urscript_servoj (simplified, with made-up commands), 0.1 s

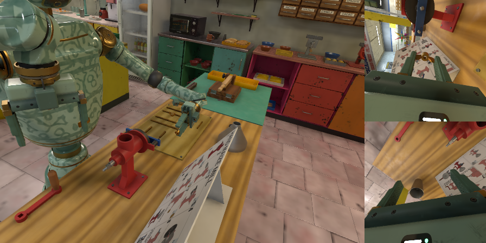R joints 136 58 -113 112 -104 114 -137, 410 -287 340, 0 0 -100, 50 87 0, 110. L joints 46 37 -40 73 149 -85 28, 522 142 153, 1 -97 -26, 4 26 -97, 41. Torso joints 373. Base. Camera 799 -523 622, -32 80 -51, 90 43 10
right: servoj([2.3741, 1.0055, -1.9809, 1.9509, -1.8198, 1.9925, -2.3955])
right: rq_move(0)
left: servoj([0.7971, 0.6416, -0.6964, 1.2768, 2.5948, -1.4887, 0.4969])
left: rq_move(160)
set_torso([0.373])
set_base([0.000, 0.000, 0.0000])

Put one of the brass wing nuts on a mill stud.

left: servoj([0.6654, 0.5969, -0.6334, 1.3645, 2.6253, -1.4103, 0.4394])
left: rq_move(184)
set_base([0.000, 0.000, 0.0003])
